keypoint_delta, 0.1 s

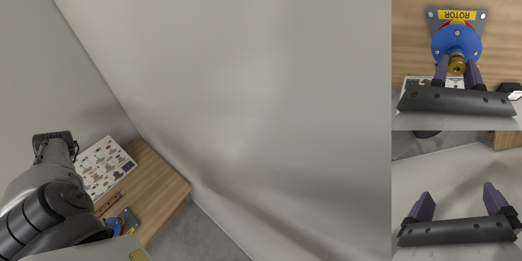R 163 169 -178, 0 100 0, -74 0 67, 94. L -433 782 -43, 0 100 0, -77 0 -63, 32. Base. Camera 961, 0 83 55, 100 0 0

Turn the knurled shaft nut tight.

R500500500 L500500500489500490511500509 B500500500
